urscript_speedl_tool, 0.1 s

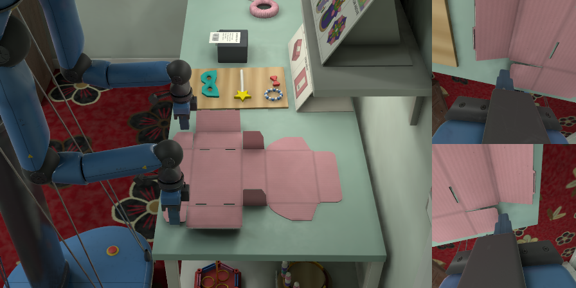R -155 1245 1095, 0 100 -10, -3 -10 -99, 0. L -143 1245 1497, 0 100 10, -3 10 -99, 0. Base. Camera 1279, -2 66 75, 100 3 0

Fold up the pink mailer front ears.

speedl(in_tool([0.000, -0.009, 0.073, 0.07, -0.04, 0.01]), a=5) # right
rq_move(255) # right
speedl(in_tool([0.006, 0.013, 0.069, -0.04, -0.01, 0.00]), a=5) # left
rq_move(255) # left
set_base([0.000, 0.000, 0.00])
